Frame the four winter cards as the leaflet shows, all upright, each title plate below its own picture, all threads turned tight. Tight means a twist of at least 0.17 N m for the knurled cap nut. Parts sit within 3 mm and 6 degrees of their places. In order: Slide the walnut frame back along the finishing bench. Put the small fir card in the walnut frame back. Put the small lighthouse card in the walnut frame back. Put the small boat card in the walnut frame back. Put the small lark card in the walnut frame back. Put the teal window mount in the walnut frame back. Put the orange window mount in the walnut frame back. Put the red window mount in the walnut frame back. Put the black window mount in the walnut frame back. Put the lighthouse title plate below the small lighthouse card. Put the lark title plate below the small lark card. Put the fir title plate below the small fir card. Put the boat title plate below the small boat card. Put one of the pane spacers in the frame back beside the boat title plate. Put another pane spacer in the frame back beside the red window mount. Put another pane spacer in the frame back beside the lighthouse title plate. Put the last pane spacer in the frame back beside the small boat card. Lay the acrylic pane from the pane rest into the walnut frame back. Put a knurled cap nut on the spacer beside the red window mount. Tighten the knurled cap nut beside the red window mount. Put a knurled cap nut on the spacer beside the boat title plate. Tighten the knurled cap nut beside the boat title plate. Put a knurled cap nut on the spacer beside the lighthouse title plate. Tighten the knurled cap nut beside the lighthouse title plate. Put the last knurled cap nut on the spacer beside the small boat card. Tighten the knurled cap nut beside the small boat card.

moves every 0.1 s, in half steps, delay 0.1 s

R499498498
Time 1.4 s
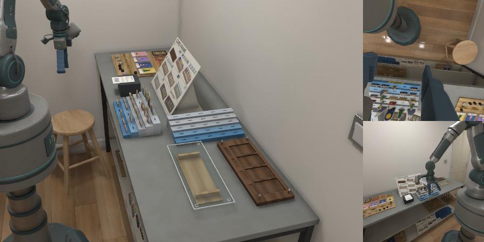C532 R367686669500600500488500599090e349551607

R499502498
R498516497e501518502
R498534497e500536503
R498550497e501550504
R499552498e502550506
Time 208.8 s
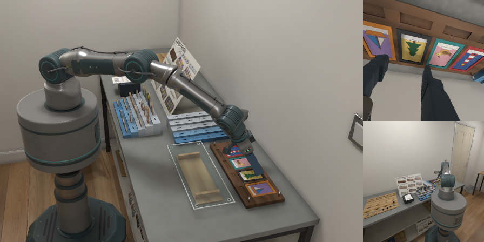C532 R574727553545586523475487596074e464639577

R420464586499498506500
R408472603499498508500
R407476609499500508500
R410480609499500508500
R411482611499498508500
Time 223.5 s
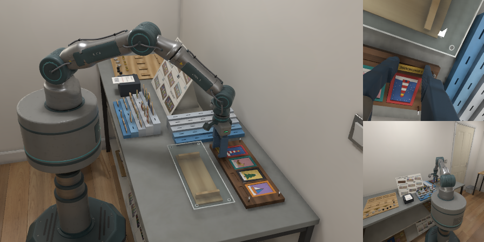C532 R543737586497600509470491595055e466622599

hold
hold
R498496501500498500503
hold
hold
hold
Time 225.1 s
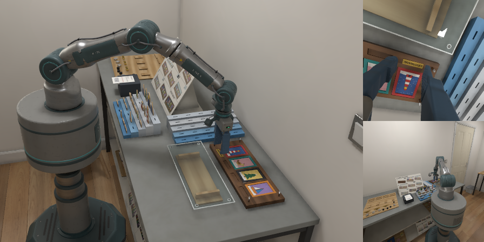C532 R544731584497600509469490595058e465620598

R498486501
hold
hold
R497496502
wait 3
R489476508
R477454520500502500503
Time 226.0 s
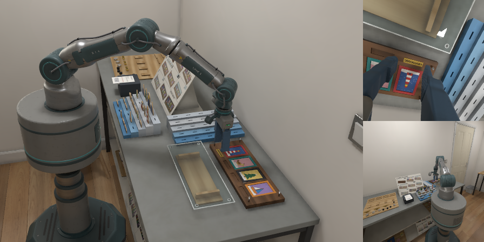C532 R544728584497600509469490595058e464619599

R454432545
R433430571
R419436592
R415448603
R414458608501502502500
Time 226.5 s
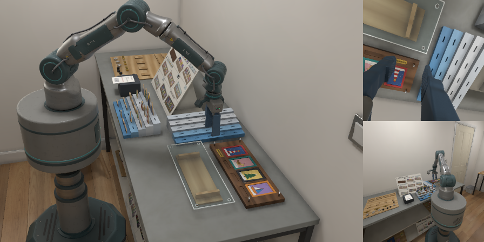C532 R532715597498600509470491595061e454600606

R416464611
R419470615
R421476618502500503500
R424480621
R427482621
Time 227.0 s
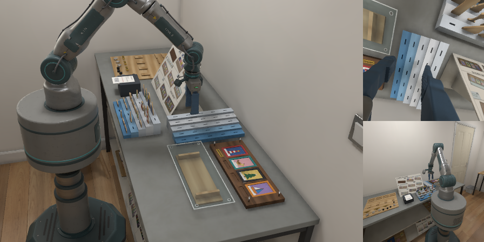C532 R511707625497600509471490595061e438583620

R427484621503502500500
R428488623
R429492625
R432494625
R432494625504500502500
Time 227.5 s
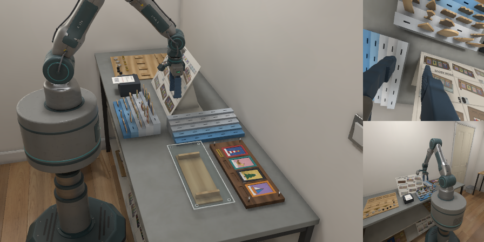C532 R491704658497599510472490596061e424575635

R433496627504502502500
R435498625
R436500627
R437502626
R439504627
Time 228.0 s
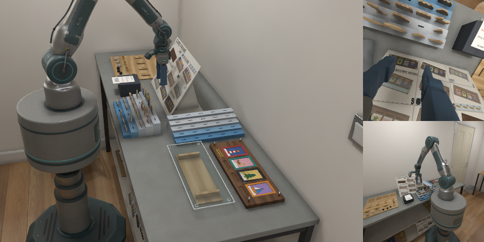C532 R477703687497599511473489596061e418574646

R439506627504502502500
R439506627
R439508627
R439510627
R439512627
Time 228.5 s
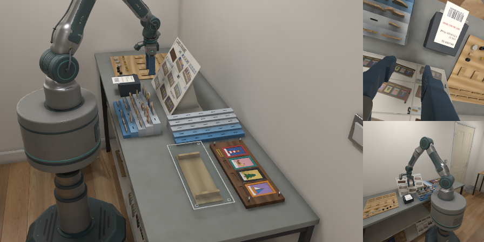C532 R461705718496599511474488596061e414577661

R439514627
R439516627504502499500
R440518629
R440520626
R440524626504500502500
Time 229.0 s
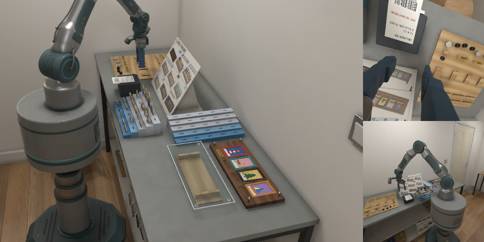C532 R445709750497599512475487596061e409586678

R439528624
R439532624
R439538622
R442542615504502499500
R450546596
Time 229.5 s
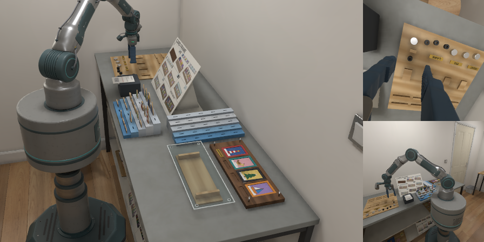C532 R430717781496599513475487596061e404602697

R460544573
R474540545
R485532527
R493522510
R496512505
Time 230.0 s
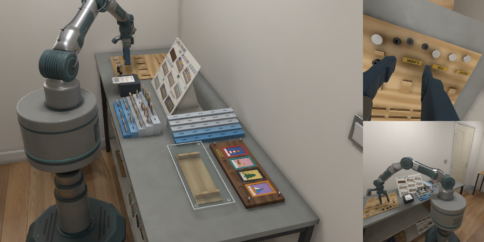C532 R421728798497599514476486596061e401617709

hold
hold
R499498498
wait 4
R500496493
hold
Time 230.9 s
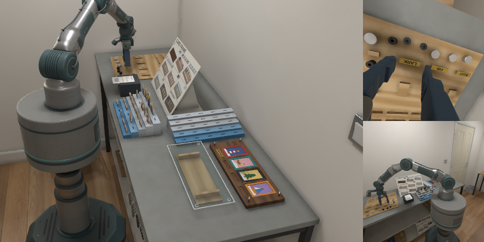C532 R421730799496599515476485596061e401619709

hold
hold
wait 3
R498510497
R498524497
R496532495
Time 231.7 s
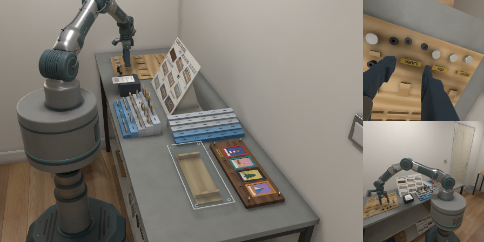C532 R421730798496599515476485596061e401618709

R496524498
R496518498
R498516497
R499512496
R501504494
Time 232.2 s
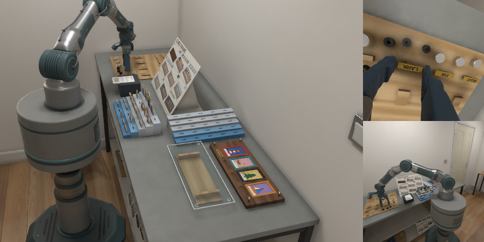C532 R420737798496599515476485596061e401622711

R499498496
hold
hold
R499498498500500500492
hold
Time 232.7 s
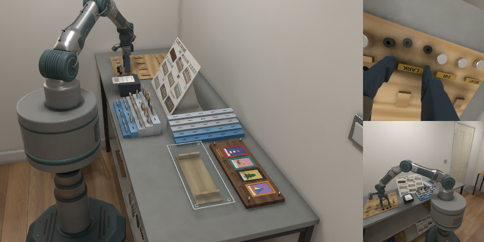C532 R421738798496599515476485596061e401622711

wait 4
R499496498500500500497
hold
hold
R498480497
R498466497
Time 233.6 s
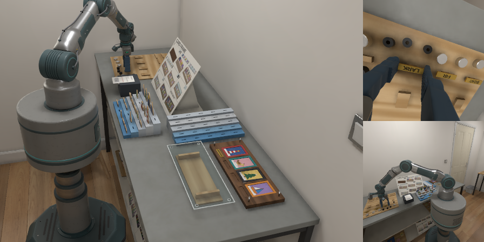C532 R421738798496599514476485596055e401623711

R499458498
R499468496
R499476498
R499482498
hold
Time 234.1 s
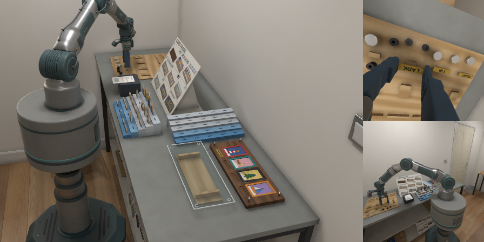C532 R421731798496599515476485596055e401618709

hold
hold
R507480482
R518462464
R538444434
R553442407
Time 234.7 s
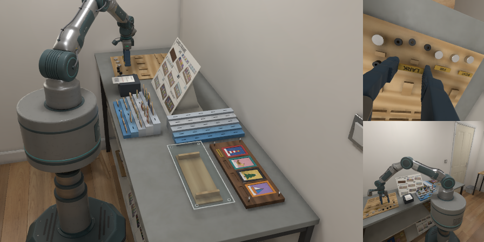C532 R423726793496599515476485596055e402610704

R561444388
R562450383
R562456380
R563460379
R562462377497500500500
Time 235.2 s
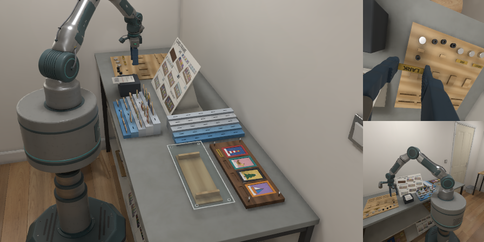C532 R437715769496599515476484596055e407594689

R561466376
R560470374
R560474374496498501500
R559476372
R557478371
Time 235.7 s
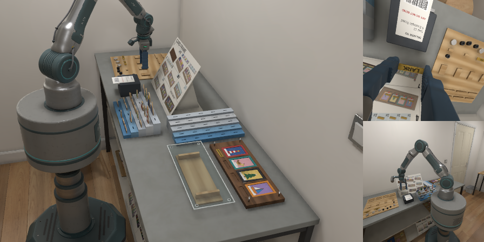C532 R453707738496599515476485596055e412582671

R556482369
R556486369496500498500
R556490369
R553492369
R552498367
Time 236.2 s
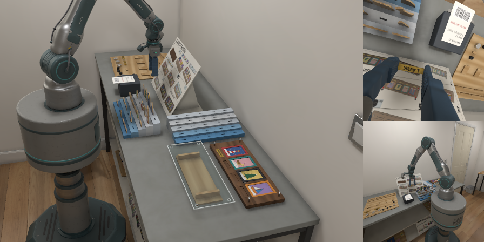C532 R468704706496599513475486596055e416575654

R552502367
R552506367497498500500
R552508367496498498500
R552512367
R553516369
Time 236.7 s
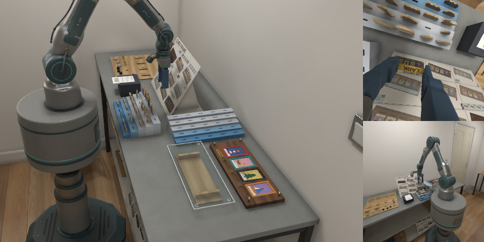C532 R482705673497599513474487596055e421574640

R556520369
R556524369
R559524372494500499500
R560524374
R565524378496498498500
